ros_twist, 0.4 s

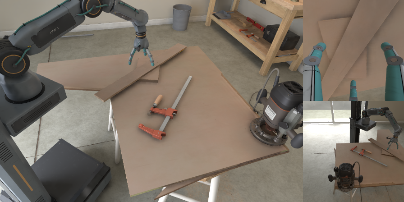R 672 -246 850, -1 -8 -100, 18 98 -8, 142, tips 0 -82 147, 71 40 147, -72 41 147. Camera -314 -840 1553, 65 34 -67, 49 -87 3

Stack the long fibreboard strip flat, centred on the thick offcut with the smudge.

twist: {linear: {x: -0.112, y: 0.050, z: 0.157}, angular: {x: 0.00, y: 0.00, z: 0.00}}
gripper: {position: 0.142}
thumb: {thumb_x: 0.000, thumb_y: 0.000, thumb_z: 0.000}
index: {index_x: 0.000, index_y: 0.000, index_z: 0.000}
middle: {middle_x: 0.000, middle_y: 0.000, middle_z: 0.000}
